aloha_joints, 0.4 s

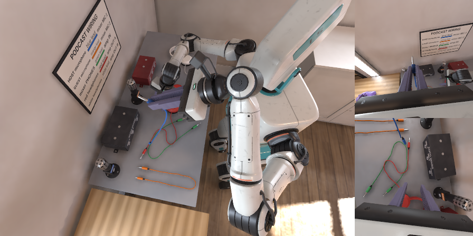R joints 66 42 -60 116 -114 99 12, 478 -166 968, 29 7 -96, 76 -62 19, 46. L joints 120 31 -57 102 -97 98 52, 474 71 1386, 75 -29 -59, -36 -93 0, 13. Torso joints 384. Base. Camera 445 365 1854, -5 -45 -89, -99 15 -1
[2.094, 0.534, -0.997, 1.786, -1.701, 1.718, 0.912, 0.10, 1.158, 0.740, -1.051, 2.021, -1.998, 1.721, 0.206, 0.36, 0.384, 0.000, 0.000, 0.000]

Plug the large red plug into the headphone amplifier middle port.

[2.016, 0.639, -0.996, 1.979, -1.664, 1.746, 1.012, 0.00, 1.146, 0.471, -1.127, 1.685, -2.087, 1.566, 0.118, 0.36, 0.384, 0.000, 0.000, 0.000]
